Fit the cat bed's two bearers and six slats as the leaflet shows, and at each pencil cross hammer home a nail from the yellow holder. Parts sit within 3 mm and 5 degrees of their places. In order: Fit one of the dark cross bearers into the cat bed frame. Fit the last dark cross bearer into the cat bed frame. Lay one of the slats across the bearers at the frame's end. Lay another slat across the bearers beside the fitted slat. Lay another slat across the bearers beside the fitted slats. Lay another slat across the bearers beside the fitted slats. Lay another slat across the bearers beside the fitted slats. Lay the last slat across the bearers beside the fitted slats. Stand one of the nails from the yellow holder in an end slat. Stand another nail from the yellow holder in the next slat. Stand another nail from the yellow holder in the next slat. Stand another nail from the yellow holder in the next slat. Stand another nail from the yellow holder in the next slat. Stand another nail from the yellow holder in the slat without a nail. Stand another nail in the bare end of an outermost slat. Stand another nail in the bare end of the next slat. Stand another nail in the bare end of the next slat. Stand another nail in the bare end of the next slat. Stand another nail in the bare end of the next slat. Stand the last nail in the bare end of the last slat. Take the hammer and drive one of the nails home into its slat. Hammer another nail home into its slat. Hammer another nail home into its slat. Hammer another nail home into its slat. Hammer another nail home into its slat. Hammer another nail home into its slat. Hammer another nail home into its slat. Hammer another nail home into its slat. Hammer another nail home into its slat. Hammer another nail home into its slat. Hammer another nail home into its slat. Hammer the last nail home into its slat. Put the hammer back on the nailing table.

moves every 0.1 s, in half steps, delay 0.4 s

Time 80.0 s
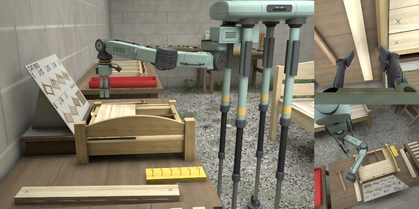C515 R436592638500600499494499400068e512542591

R500500500500500500500
hold
hold
R496512499
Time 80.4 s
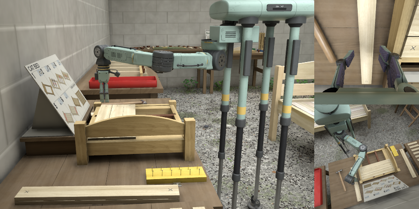C515 R433599642500600500507500400068e509545594

R492524499
R488542500
R484552497
R488552498
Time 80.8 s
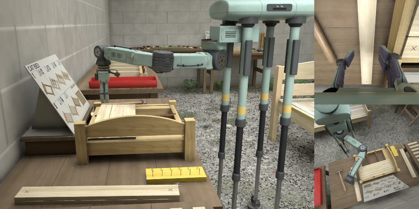C515 R433599642500600500508500400068e509545594

R492542499e498516502
R496536499
R498534500
R500532500
